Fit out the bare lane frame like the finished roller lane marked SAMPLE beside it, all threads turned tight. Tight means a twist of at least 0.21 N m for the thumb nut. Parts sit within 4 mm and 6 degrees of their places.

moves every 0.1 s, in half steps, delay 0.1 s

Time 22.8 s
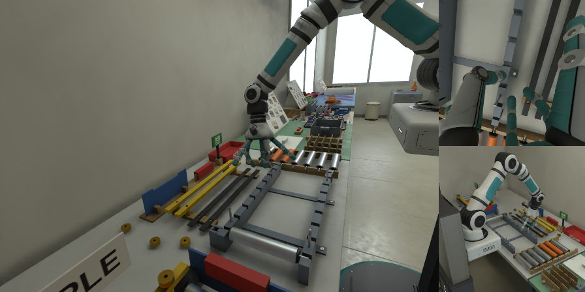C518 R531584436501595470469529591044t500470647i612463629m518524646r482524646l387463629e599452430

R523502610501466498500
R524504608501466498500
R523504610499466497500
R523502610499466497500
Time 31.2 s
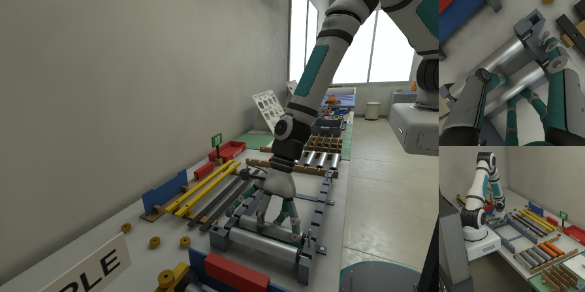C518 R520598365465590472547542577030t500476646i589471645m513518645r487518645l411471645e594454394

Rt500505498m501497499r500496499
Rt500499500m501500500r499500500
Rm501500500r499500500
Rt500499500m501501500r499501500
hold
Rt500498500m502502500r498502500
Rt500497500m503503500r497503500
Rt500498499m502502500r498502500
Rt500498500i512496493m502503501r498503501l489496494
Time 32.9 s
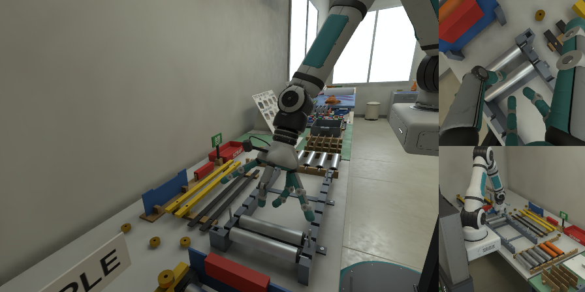C518 R523578368466590472546542579044t500470646i612464630m518524646r482525646l390464632e606442398

R526482602512466497500t500499500
R530500610510462496500
R530502610510460496500i504499496l496499496
R528504609510460496500
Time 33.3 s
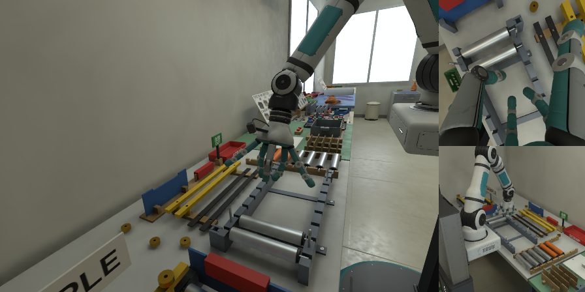C518 R528573388474593472526534590045t500469646i610464632m518524646r482525646l391464633e611438407

R528504609510460496500
R530504610509460495500
R530502610507460494500
R528502609506460496500
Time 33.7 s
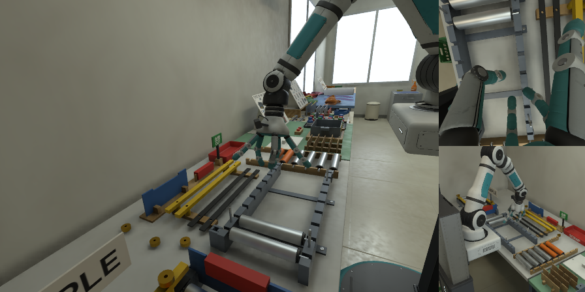C518 R534574412485595473499528596045t500469646i611464631m518524646r482525646l391465633e611439417

R528504609504460495500
R528504609504460495500
R528504609504460495500
R528502609502460494500
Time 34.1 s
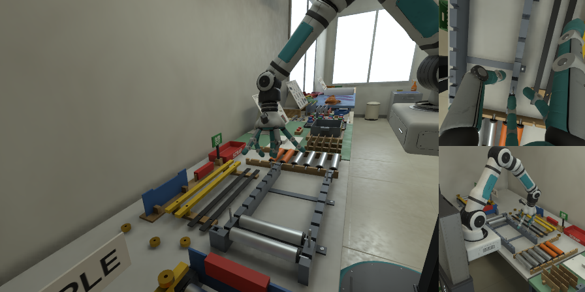C518 R540575435497596473472525593045t500469646i611464631m518524646r482525646l391465633e609442427

R530504610500460496500
R528504609500460496500
R529504607498460495500
R529502607498460495500
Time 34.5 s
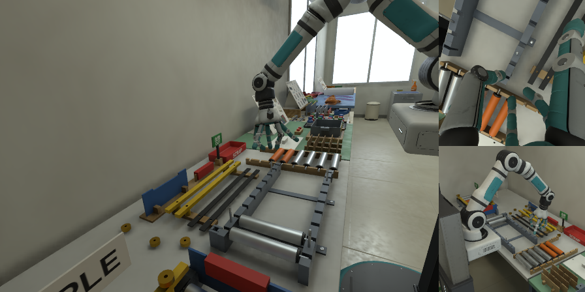C518 R546576458508596473447526580045t500469646i611464631m518524646r482525646l391465633e607447437

R528504609496462494500
R529508607495462496500
R528514603495462496500
R522532581495470496500
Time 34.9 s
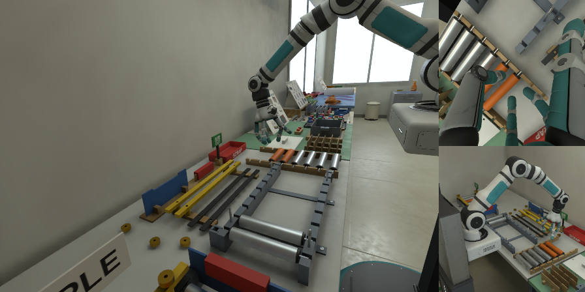C518 R552577481519595474427531561045t500469646i611464631m518524646r482525646l391465633e605456449

R514558549497482497500
R506566522500492500500
R501554507
R502530501502500501500
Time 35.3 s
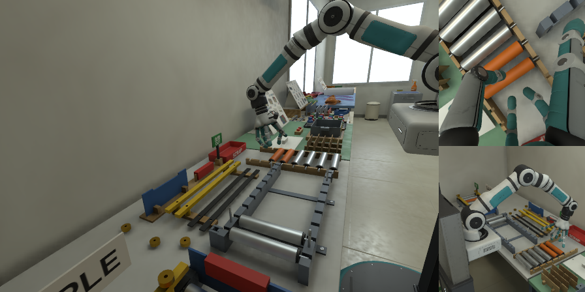C518 R555588494525593474419535548045t500469646i611464631m518524646r482525646l391465633e602467457

R502512496
R501500498
hold
hold
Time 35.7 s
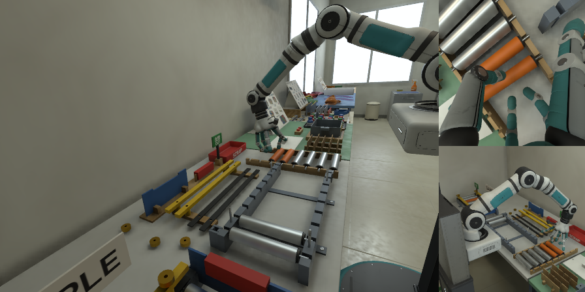C518 R555592494525594475419534548045t500469646i611464631m518524646r482525646l391465633e600469458

R505508498
R509520493
R511532489
R511534489
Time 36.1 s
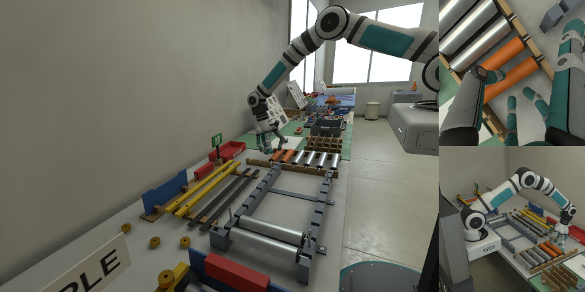C518 R556595493524594475419534548045t500469646i611464631m518524646r482525646l391465633e600470458

R511532489
R509524493
R509514495
hold
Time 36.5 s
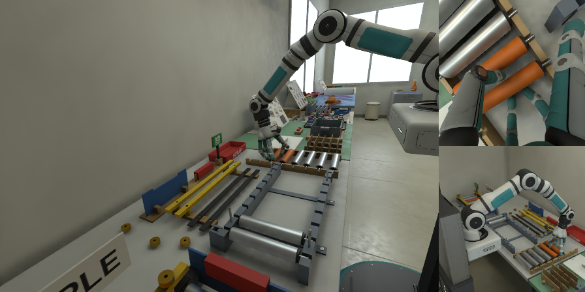C518 R558601491525594475419534548045t500469646i611464631m518524646r482525646l391465633e599472459

hold
R500498500i502499498
Rt500504500m498498500r502497500
Rm497497500
Rt500504500r502497500
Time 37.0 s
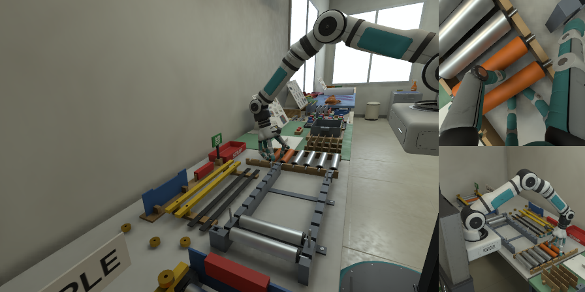C518 R558602491524594475419534548044t500470646i611464631m518524646r482524646l391465633e599473459

Rt500504500m497497500r503496500
Rt500501500m499499500r501499500l497499497
Rt500510496i500500499m495493497r505493497l498499498
Rt500519490i497501502m490486492r510486492l501500501
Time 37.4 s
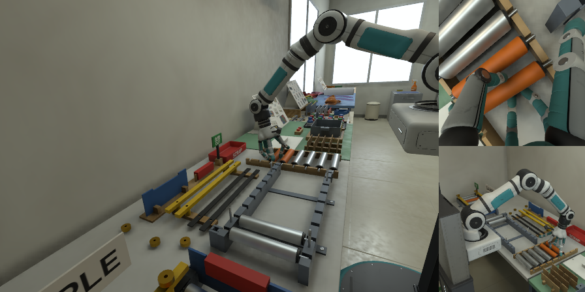C518 R558602491524594475419534548035t500474646i611464631m515521646r485521646l391465633e599473459

Rt500522487i494502505m489484489r512483489l504501503
Rt500519489i495502504m491485491r510485491l505502504
Rt500518491i496501503m493486493r508485492l506502505
R502478501t500517491r507486492l506502505
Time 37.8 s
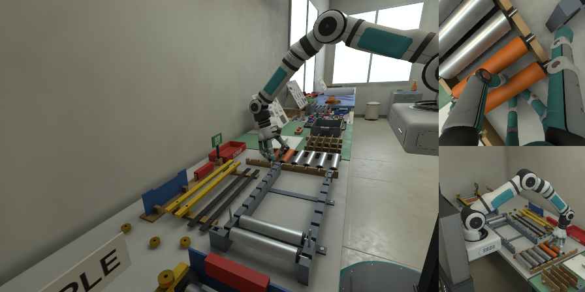C518 R558602491525594475419534549029t500477645i602467639m512519645r488519645l394465635e599473459

R503452499i499500500m494486493r506486492l506502505
R500422494t500516491m495487493r505486493
R499402487500504500500t500515492m496488494r504487494
R492408462502516501500i503499498
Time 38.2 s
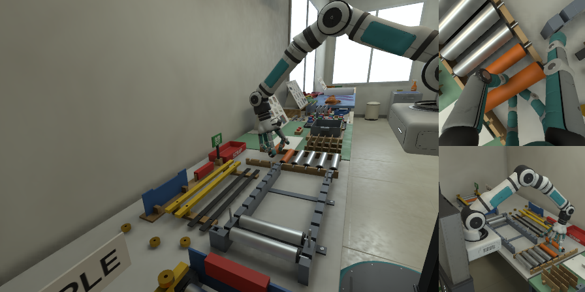C518 R558590490524594475419534549029t500477645i596469642m512519645r488519645l399467639e601467457

R484434430504528502500t500514493m497488495
R477462406503536503500r503488494
R476480397503540503500
R476490392501544503500t500514493m497489495r502488495
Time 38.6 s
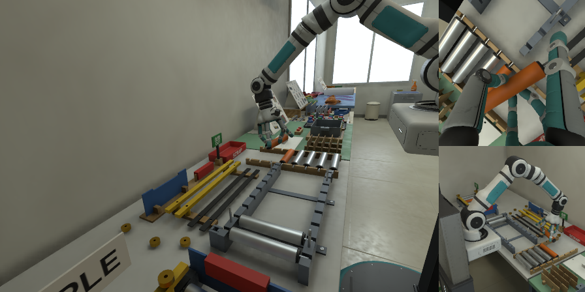C518 R553578475517595473431531566029t500477646i597468642m512519645r488519645l400467640e606454447

R474494391500544504500t500513493m498489495
R473492393498544504500r501489495
R475492394497544503500
R475492394497542503500m499489496
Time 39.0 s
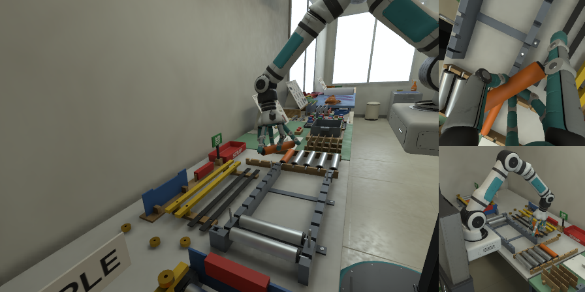C518 R547577452506595470455529585029t500476646i598468642m512519645r488519645l400467640e608447437

R476492392494542504500t500514493r502489495
R476492392492544503500
R475492394492544503500
R475492394491542501500r501488496
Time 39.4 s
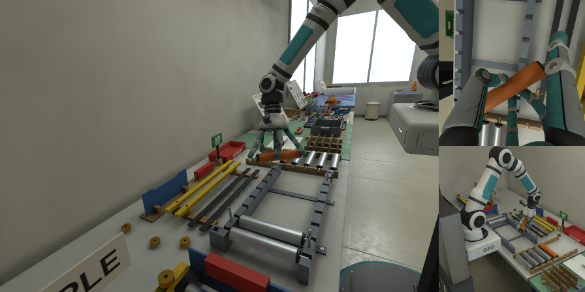C518 R541576429494594467483532593029t500476646i598468641m512518645r488519645l400467640e610442427

R475492394490542502500
R473492393488542502500
R475492394487542501500t500513494m500489496r500489495
R475492394487542501500t500512494m501490496
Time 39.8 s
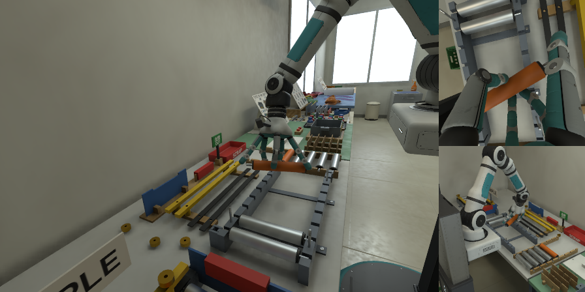C518 R535575406483592464512538592029t500476646i598468641m512518645r487518646l400467640e611439418

R473492393485542500500r499490495
R476504397485538500500t500512494m501491497r499490496
R477520406484534502500t500513494m501490497
R485544433488524502500t500515492m501489496r500489496
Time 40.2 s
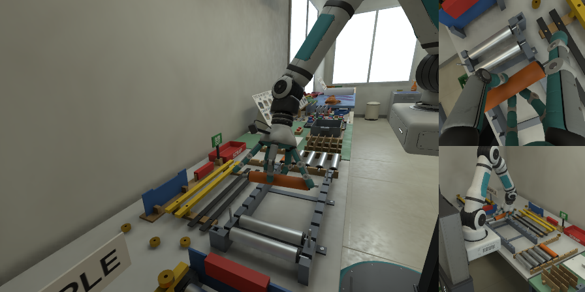C518 R529575383472588462538546580030t500476646i598468641m512518645r487518645l400467640e610439409

R492568468493514501500
R499572493
R502558501
R502534501t500514493r499489496
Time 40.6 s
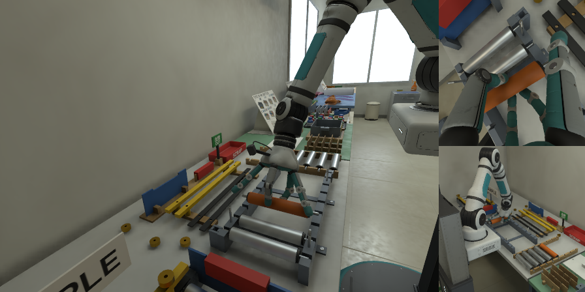C518 R527589376469587461545550574030t500476646i598468641m513518645r487518645l400467640e601446404

hold
hold
hold
R503510503
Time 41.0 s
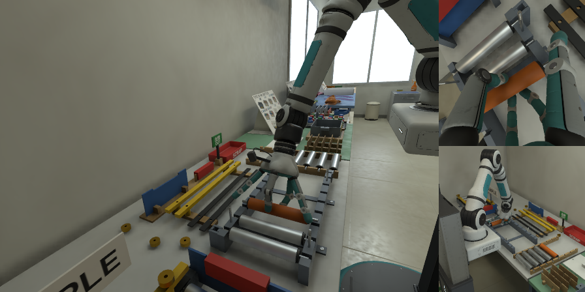C518 R527592376468586461545550574030t500476646i598468641m513518645r487518645l400467640e598449404

R502522505499500497500
R501526503
R502520501m502490496r498489496
R504510502
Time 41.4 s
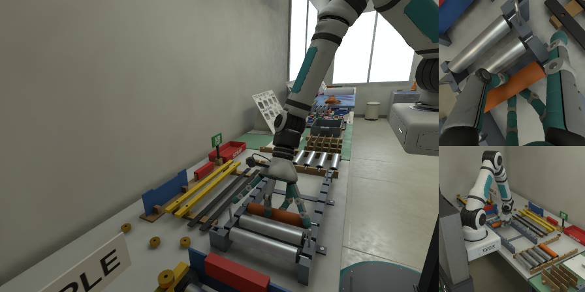C518 R527597377469587461545550574030t500476646i598468641m513518645r487518645l400467640e595452404

hold
Rt500515493m502489497r498488496
Rt500516491m501489496
Rt500513494i501500499m499493498r499490497
Rt500504498i501500500m500497499r500497499
Rt500499500m501500500r500501500
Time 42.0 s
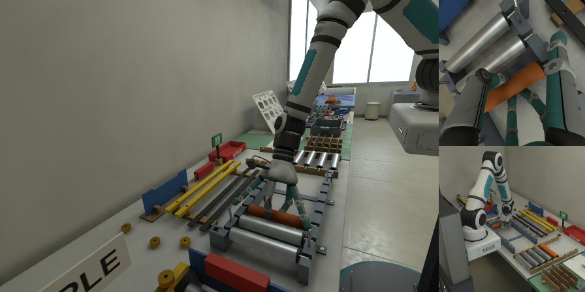C518 R527597377469587461545550574030t500476646i597469642m513518645r487518646l400467640e594453404

Rm501500500
Rm501501500r499501500
Rt500499500i499500501m501501500r498501500
Rt500497500i500500501m503503500r497502500
Ri499500501r497502500
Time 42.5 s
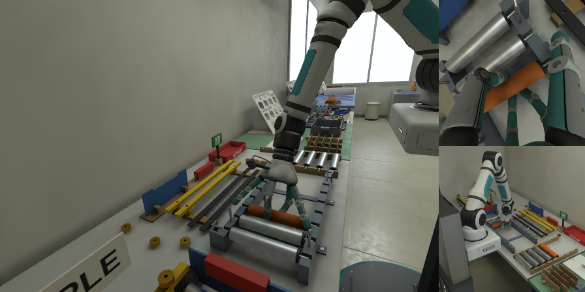C518 R527597377469587461545550574034t500473647i598468641m514520646r486520646l400467640e594453404

Ri503499498r498502500l498499498
Rt500499500i506498495m502502501r498503501l493498495
R504494502t500499500i511496491m502502501l492498494
R510474508l491497493
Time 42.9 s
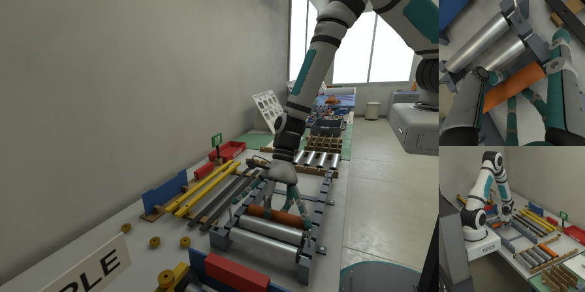C518 R527597377469587461545550574041t500471646i600467640m516522646r484523646l396466637e594453404

R515446517m501502500r499501500l493498494
R515418521502496501500m501501500
R513406525504490502500l497499497
R521430554508478501500
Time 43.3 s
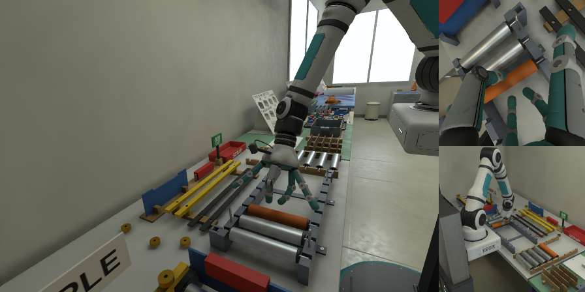C518 R529585380469587461543549575044t500470646i605466636m518524646r483524646l389464631e601446406

R531464587513466499500
R536488606515458500500l498499498
R536496611515456500500l497499497
R539498610515456500500
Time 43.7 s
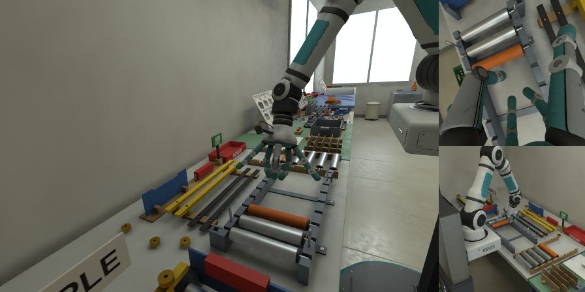C518 R535578399478590462522542588044t500470647i605466636m518524646r482524646l389464631e609439413

R539498608513454499500
R539498610512454498500
R539500610510454498500
R537500609509454499500
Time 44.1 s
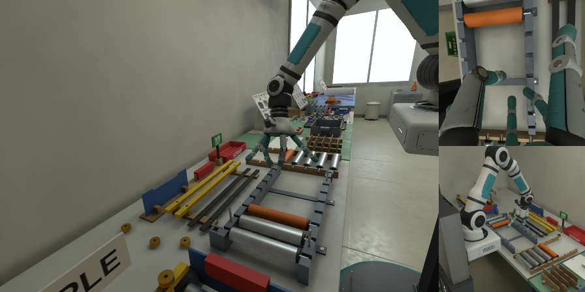C518 R544577422490593465492534594044t500470647i605466636m518524646r482524646l388464630e611440422

R537498609507454499500
R539498610507454499500
R539500610506454496500
R537500609503454497500
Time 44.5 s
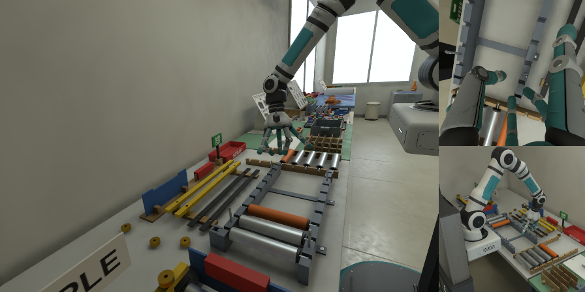C518 R552577445502595468462530588044t500470647i605466636m518524646r482524646l389464630e611442432

R537500609502452496500
R539498610500452496500
R537500609500454496500
R537506607498454495500
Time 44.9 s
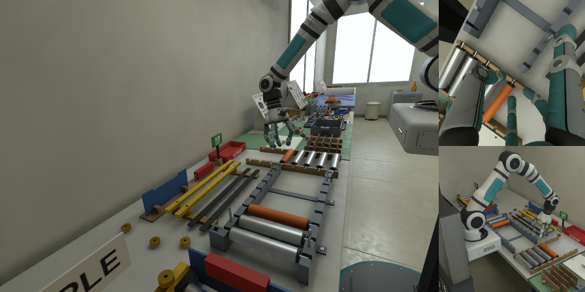C518 R559577468514595471436531570044t500470647i605466636m518524646r482524646l389464630e611447441

R534514599497456497500
R525538574497468497500
R516560544499482497500
R507564518501492498500
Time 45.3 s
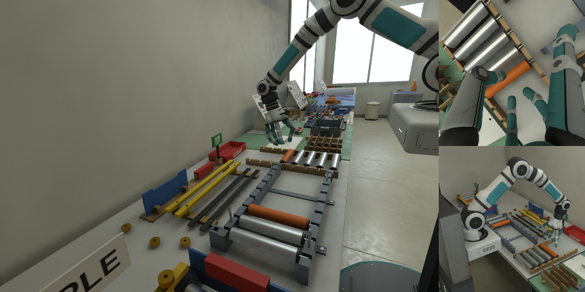C518 R566583486524594474421534550044t500470647i605466636m518524646r482524646l389464630e609454451

R503552503
R501528498
hold
hold
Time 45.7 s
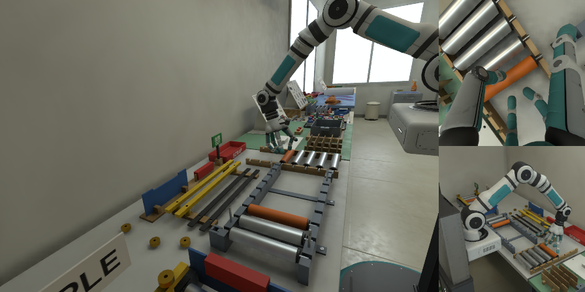C518 R566592487525594475420535549044t500470647i605466636m518524646r482524646l389464630e605461455

hold
R506512496
R509526493
R511536489
R511534489499498502500
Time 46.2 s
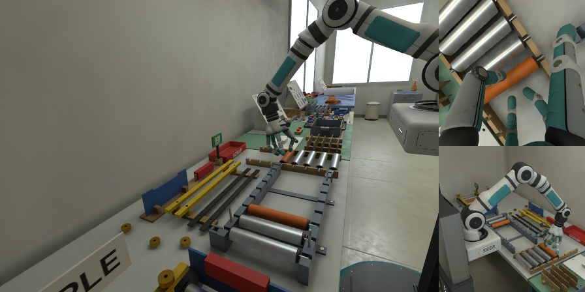C518 R567595487525594475420534549044t500470647i605466636m518524646r482524646l389464630e604462456

R510530491
R509522493
R506512496
hold
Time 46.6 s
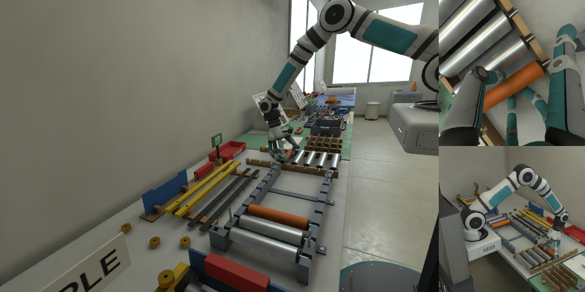C518 R568601485525594475419534548044t500470647i605466636m518524646r482524646l389464630e603465457

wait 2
Rt500503500i508498493m498498500r502498500l499500499
Rt500505500m497497500r503496500
Rm497497500
Rt500504500m497496500r503496500l498499498
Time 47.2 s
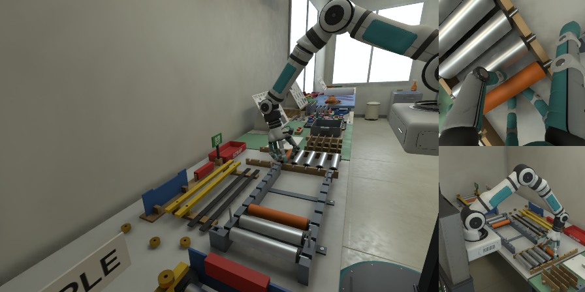C518 R569602485525594475419534548040t500473647i609465633m517523646r484523646l389464631e603465457

Rt500503499i502499498m499498499r501498499
Rt500511495i499500501m495492496r506492496l501500500
Rt500518490i496501504m491487492r509487492l504501503
Ri493502506r509487492l507502506
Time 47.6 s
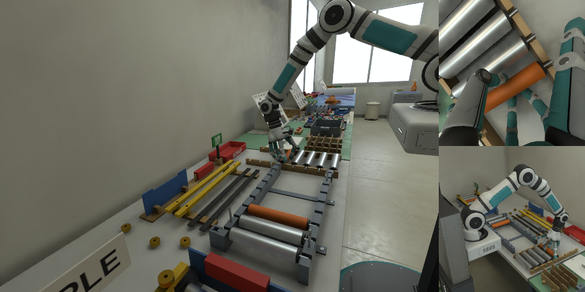C518 R569602485525594475419534548032t500477646i611464631m514520646r486520646l391464632e603465457

Rt500516492i493502506r508487493l505502504
Rt500515492i494502505m493488494l505502504
R501484498i495502504m494488494r507487493l505502504
R501458498500502500500i496501503l506503505
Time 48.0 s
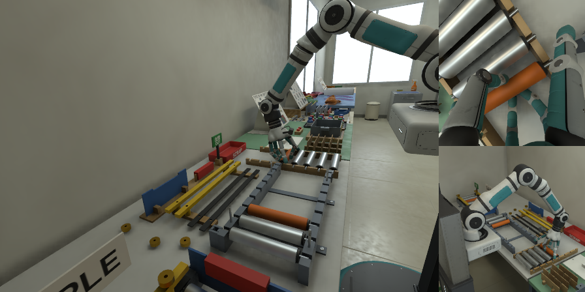C518 R569601485525594475419534548030t500477645i603466637m513520645r487519646l395465636e603465457

R500436485501512503500
R496424464502528505500
R493432445502542505500m495489495r506488494
R489456434500550504500
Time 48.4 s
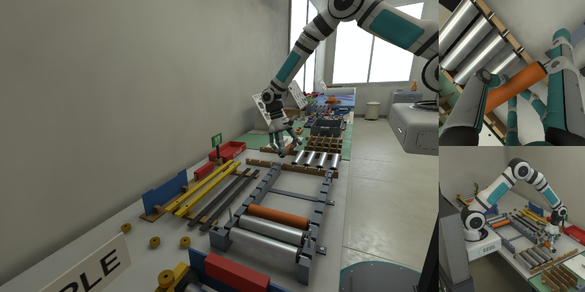C518 R568589479519595474426532559030t500477645i600467640m513519645r487519646l400468640e608456452

R488476430498552506500
R488482430496552505500
R489482433494554504500t500514493r505487494
R490484431492554503500m496489495
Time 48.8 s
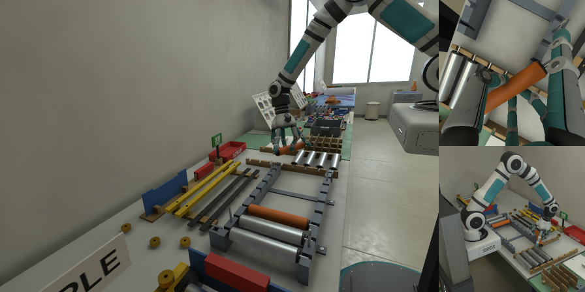C518 R564583464505595468452530583030t500477645i600467640m513520645r487520646l400468640e613447445

R490484431490552502500
R488482430488552502500t500514493r505488494
R488482430487552501500
R490484431484552502500
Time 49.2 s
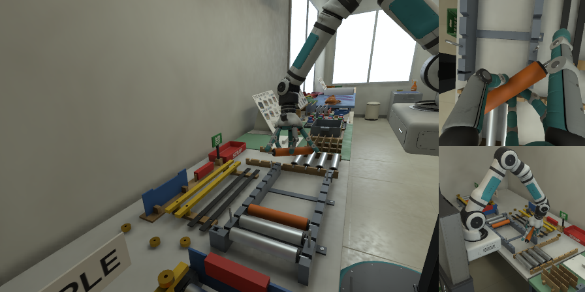C518 R561580449490592463487536592030t500477646i600467640m513519645r487519646l400468640e617441438

R490484431482552501500t500513494m497490496r504489495
R490484431480550500500
R490488431478548500500i499501500
R489498433477548499500t500513494m497491496r503489495
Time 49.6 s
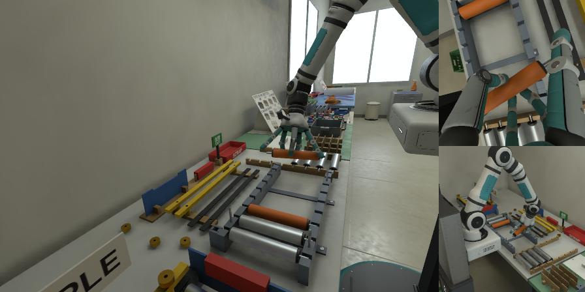C518 R558577434475587458521547585030t500477646i600467640m513519645r487519646l400468640e620437432

R491522444479538498500t500512494
R495558465486524498500i495501503m498492496r502490495
R500572485493512501500t500511495i493502504m498492497
R502562496497504501500r502490496
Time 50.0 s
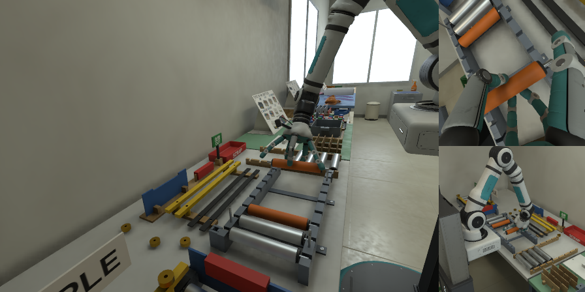C518 R556585424465582455541557571030t500477646i597469641m513519645r487519646l400468640e616439432

R503538499t500512494
R504516500i497501501
hold
hold
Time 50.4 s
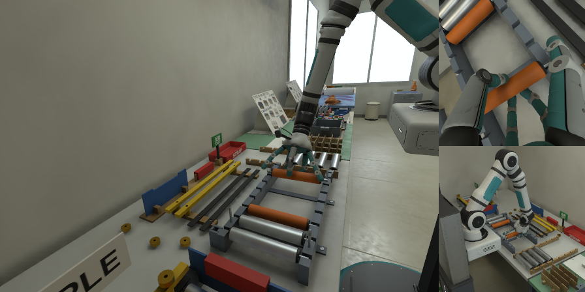C518 R556592424465582455542557571031t500477646i591470644m513519646r487519646l400468640e609445435

Rt500511495i499501501m499492497
R502504501
R502514501501502503500r502490496
R502522501i499500500
R504524502501502503500t500510495r501491496
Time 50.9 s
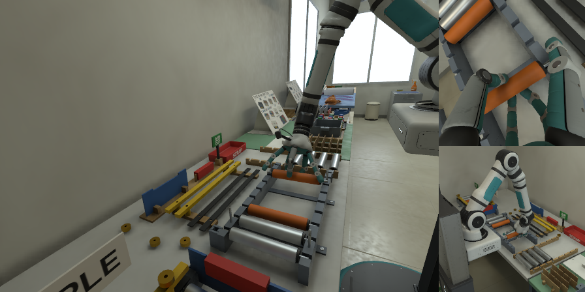C518 R555594424464582455542557571031t500476646i590471645m513519646r487519646l400468640e608446436

R502516501
hold
hold
hold
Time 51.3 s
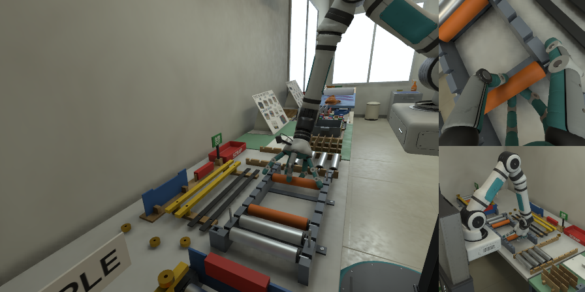C518 R555598424463582456542557571031t500476646i589471645m513519646r486519646l400468640e605449437

Rt500506497m500496499r501495498
Rt500501500m499500500r500499500
Rt500499500m500501500r500501500
Rm501501500r499501500
Rt500499500
Rm502501500r499501500
R504500502t500496500m503503500r497502500
Rt500497500m502502500
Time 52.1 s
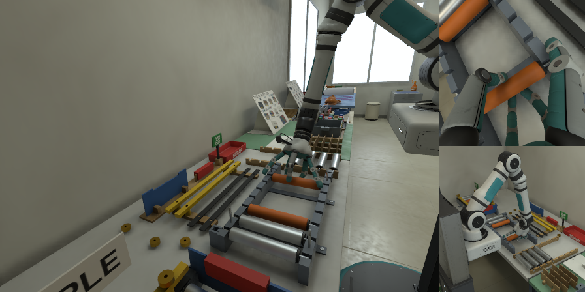C518 R555597424463582456542557571036t500474647i589471645m514521646r485521646l401468640e605449437

Rr498502500
Rr500501500
R507486505
R514466513
